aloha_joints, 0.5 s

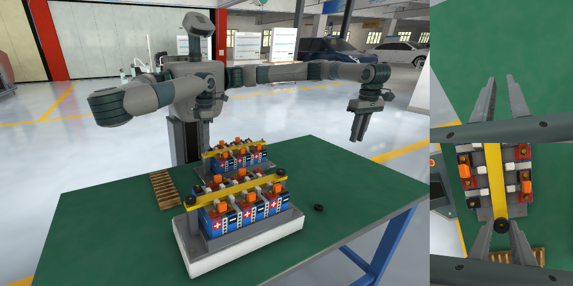R joints 91 34 -82 141 -83 94 -142, 379 -122 158, 0 0 -100, 94 -35 0, 29. L joints 99 48 -96 74 95 -93 10, 699 422 178, 0 0 -100, -27 -96 0, 21. Torso joints 659. Base. Camera 1095 -490 538, -79 45 -42, 50 86 -2
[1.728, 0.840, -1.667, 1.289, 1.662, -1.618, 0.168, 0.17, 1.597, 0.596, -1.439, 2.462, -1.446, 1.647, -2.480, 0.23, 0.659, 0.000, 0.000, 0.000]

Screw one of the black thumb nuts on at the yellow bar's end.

[1.727, 0.839, -1.667, 1.287, 1.662, -1.617, 0.167, 0.17, 1.562, 0.604, -1.476, 2.477, -1.514, 1.630, -2.479, 0.00, 0.660, 0.000, 0.000, 0.000]
